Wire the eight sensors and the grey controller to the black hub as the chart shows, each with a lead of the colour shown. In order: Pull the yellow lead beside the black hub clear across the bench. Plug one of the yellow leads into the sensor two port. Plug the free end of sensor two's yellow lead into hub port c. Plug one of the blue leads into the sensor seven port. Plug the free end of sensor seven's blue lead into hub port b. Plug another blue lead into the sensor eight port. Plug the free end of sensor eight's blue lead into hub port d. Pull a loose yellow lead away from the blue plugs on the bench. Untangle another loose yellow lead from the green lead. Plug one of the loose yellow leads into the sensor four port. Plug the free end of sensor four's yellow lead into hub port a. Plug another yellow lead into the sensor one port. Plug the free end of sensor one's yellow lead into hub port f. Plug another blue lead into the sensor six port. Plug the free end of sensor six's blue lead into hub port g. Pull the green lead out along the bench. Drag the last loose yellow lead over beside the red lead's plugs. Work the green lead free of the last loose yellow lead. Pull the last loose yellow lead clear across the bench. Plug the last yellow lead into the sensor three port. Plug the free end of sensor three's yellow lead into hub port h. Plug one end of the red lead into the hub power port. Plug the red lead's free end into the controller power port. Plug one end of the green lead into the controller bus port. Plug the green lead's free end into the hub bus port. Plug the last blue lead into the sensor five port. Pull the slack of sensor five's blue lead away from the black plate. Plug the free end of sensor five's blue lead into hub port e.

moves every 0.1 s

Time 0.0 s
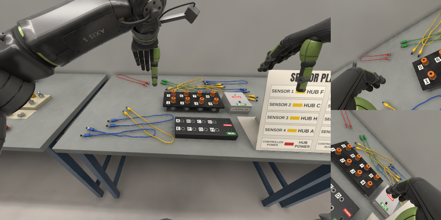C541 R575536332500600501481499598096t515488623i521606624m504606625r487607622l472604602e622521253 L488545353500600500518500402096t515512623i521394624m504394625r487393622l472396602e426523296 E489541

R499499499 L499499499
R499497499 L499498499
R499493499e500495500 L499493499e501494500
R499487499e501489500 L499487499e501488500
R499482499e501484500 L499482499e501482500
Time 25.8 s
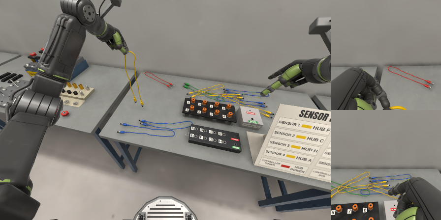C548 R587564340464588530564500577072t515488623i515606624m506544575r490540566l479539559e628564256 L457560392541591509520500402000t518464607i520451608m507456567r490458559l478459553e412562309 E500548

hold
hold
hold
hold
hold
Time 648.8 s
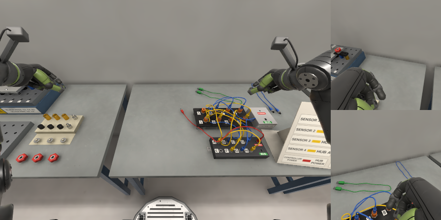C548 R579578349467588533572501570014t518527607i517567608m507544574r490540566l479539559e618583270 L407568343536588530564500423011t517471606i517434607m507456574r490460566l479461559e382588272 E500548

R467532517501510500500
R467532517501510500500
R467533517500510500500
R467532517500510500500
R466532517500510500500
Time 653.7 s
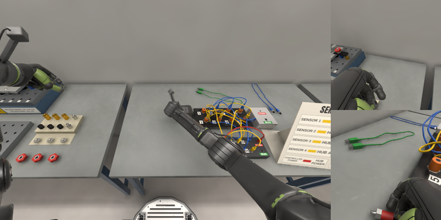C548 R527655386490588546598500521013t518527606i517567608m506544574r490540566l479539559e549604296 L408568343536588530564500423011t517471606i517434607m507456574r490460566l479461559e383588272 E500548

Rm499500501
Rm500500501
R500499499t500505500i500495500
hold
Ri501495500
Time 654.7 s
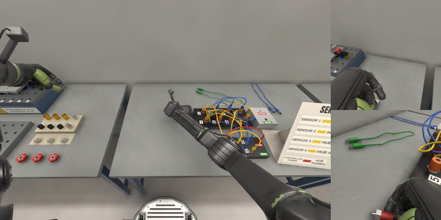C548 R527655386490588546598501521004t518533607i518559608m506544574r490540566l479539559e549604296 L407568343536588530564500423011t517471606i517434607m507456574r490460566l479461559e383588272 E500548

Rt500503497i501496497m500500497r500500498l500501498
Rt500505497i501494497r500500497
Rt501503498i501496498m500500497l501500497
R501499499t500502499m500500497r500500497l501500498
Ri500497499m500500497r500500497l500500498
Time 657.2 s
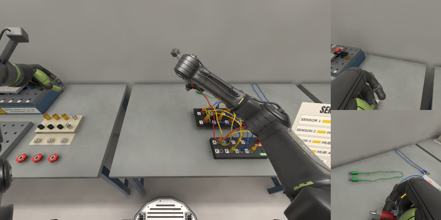C548 R533597374490596525587497548002t518534606i520557608m506546562r490543555l478542550e575576308 L407569343536588530564500423011t517471606i517434607m507456574r490460566l479461559e383588271 E500548

R509498494491486496500t501506497i500493496e512494498
R507498495493489497500e509494499
R505499496495492498500
R503500497
hold
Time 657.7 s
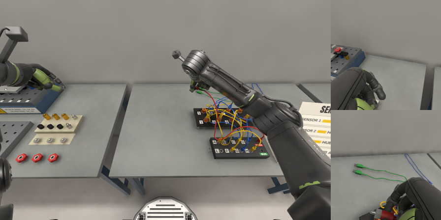C548 R536597372491599512577499564003t518534606i519557608m506546562r490543555l478542550e580573308 L407568343536588530564500423011t517471606i517434607m507456574r490460566l479461559e383588272 E500548

hold
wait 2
B500501501
B501505502
B501507503
B501505502
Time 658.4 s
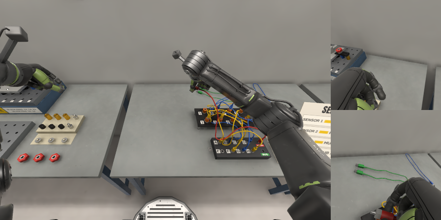C548 R536597372491599512577499564003t518534606i519557608m506546562r490543555l478542550e579573308 L407568343536588530564500423011t517471606i517434607m507456574r490460566l479461559e382588272 E500548

hold
hold
R504499499500500500500
hold
hold
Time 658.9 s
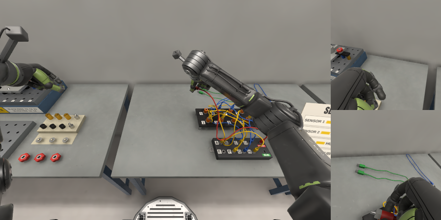C548 R536597372492599512577499564003t518534606i519557608m506546562r490543555l478542550e579573308 L407568343536588530564500423011t517471606i517434607m507456574r490460566l479461559e382588272 E500548

hold
hold
hold
hold
hold
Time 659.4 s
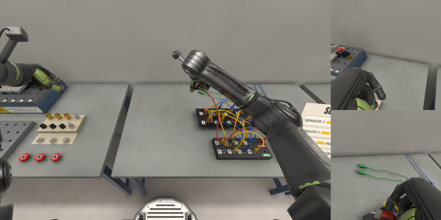C548 R536597372492599512577499564003t518534606i519557608m506546562r490543555l478542550e580573308 L407568343536588530564500423011t517471606i517434607m507456574r490460566l479461559e383588272 E500548

hold
hold
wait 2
R497499485499497496500e502498500
R493499470498493492500e507487501
R491498459497491489500e513467503
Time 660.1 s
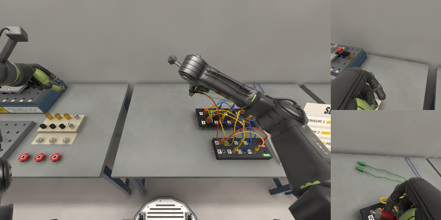C548 R533597364499599510572494569003t518534606i519557608m506546562r490543555l478542550e581571308 L407568343536588530564500423011t517471606i517434607m507456574r490460566l479461559e383588272 E500548

R494499456496490486500t501508496i501491495e511452505
R510501468496489485500t501509495i501490494m500500501e513462500
R527502485495489486500t502511495i502489494e519482493
R539503498495489486500t501510495i502490494e525491488
R545504505495489486500t501506498i501493497e528492485
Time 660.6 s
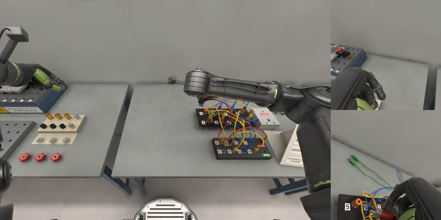C548 R545598354525597505553482583002t519534606i519557608m506546563r490543555l478542550e591556306 L407569343536588530564500423011t517471606i517434607m507456574r490460566l479461559e383588272 E500548

R548503508496488486500t500507497i500492496e528490483
R549503509496488486500t501508496i502491495e528492481
R549503509496489486500t501510495i502490494e528495479
R549503510497489487500t501512494i502488493e525495479
R549504510497488486500t501513493i502487492e525495477
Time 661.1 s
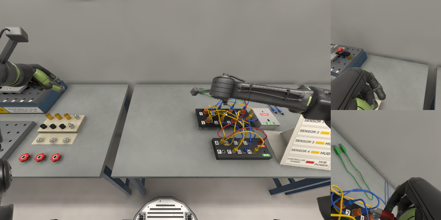C548 R573600360548587506528478593002t519534606i518557608m506546563r490543555l478542550e607552295 L407568343536588530564500423011t517471606i517434607m507456574r490460566l479461559e382588272 E500548

R549504510497488486500t501515492i503486491e523497477
R549504510497489486500e521498477
R550504509497489486500e519500477
R549504509497489486500e518500477
R549504509497488487500e516500477
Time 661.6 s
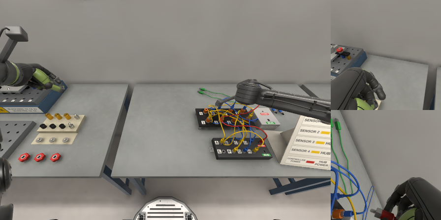C548 R600602366568572513501481598002t519535606i519557608m506546563r490543555l478542550e618551282 L407568343536588530564500423011t517471606i517434607m507456574r490460566l479461559e382588272 E500548

R549504509497488487500
R550504509497489486500
R549505509497489486500
R549505509497488486500
R549506509497488486500t501515492i503485491e507500487
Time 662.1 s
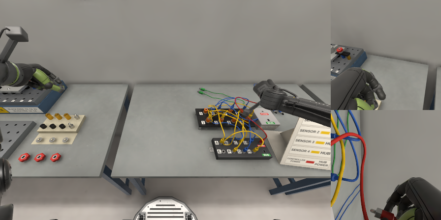C548 R628605371581553525476491597002t519535606i519557608m506546563r490543555l478542550e624552271 L407568343536588530564500423011t517471606i517434607m507456574r490460566l479461559e382588272 E500548

R548510509497489487500
R541521508498490489500
R531532505498492491500
R515532503
R503526501
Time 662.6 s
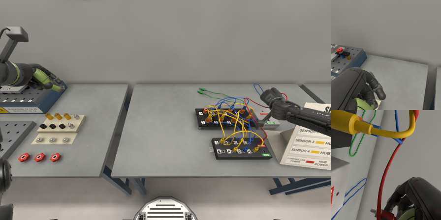C548 R645618375585541534463501593002t519535606i518557608m506546563r490543555l478542550e623557271 L407568343536588530564500423011t517471606i517434607m507456574r490460566l479461559e382588272 E500548

R499514499t501513493i503486492
Rt500509496i502491495m500500499
R499499499t500507497i502492496
hold
R500501499i501492496
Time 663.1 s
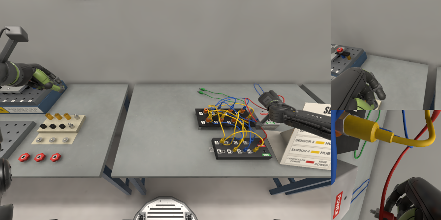C548 R645621375585541534463500593002t519534606i520557608m506546562r490543555l478542550e623559272 L407568343536588530564500423011t517471606i517434607m507456574r490460566l479461559e382588272 E500548

R500514500
R499526501
R498524501e492511511
R499515500e494506508
R499506499
